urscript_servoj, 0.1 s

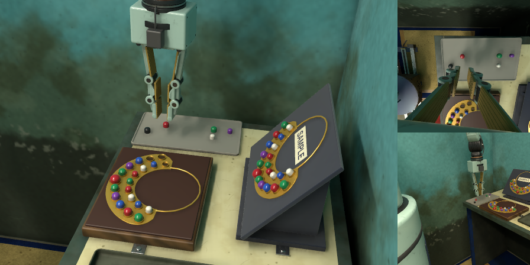R joints -33 58 94 -1 29 -49, 729 450 80, 0 -1 -100, 99 -13 0, 22. Torso joints 228. Camera 933 -467 639, -11 83 -55, 99 15 3
servoj([-0.5754, 1.0126, 1.6406, -0.0182, 0.4983, -0.8494])
rq_move(223)
set_torso([0.228])

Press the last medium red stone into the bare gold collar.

servoj([-0.6095, 1.0506, 1.5970, 0.0036, 0.4926, -0.8354])
